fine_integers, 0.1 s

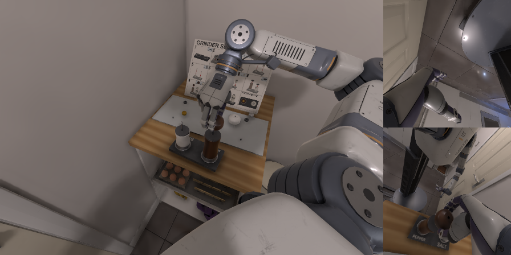R 345 -310 1079, 0 0 -100, -31 95 0, 48, tips 15 15 124, 24 79 125, 6 78 125, -10 42 56, -22 41 51. L 118 216 583, -98 2 -21, -19 -46 87, 96, tips 15 12 123, 21 -106 124, 4 -106 125, -13 -107 122, -28 -104 102. Base. Head -37 47. Camera 114 -48 1412, 55 -41 -73, -60 -80 0
34465,-31039,107869,-4908,31015,16,4809,1547,1538,12416,2356,7870,12540,634,7823,12493,-981,4221,5582,-2182,4146,5068,11758,21569,58262,17307,-10822,-14251,9600,1502,1197,12309,2111,-10564,12424,398,-10618,12530,-1256,-10691,12154,-2816,-10436,10223,0,0,0,-6450,8196

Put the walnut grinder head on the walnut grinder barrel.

34468,-31040,107463,-4905,31005,17,3365,1627,3289,12117,2266,6941,12349,633,6903,12294,-992,4244,5578,-2107,4062,5115,11756,21574,58261,17308,-10821,-14251,9600,1502,1197,12309,2111,-10564,12424,398,-10617,12531,-1256,-10692,12153,-2815,-10435,10223,-11,-7,2,-6454,8198
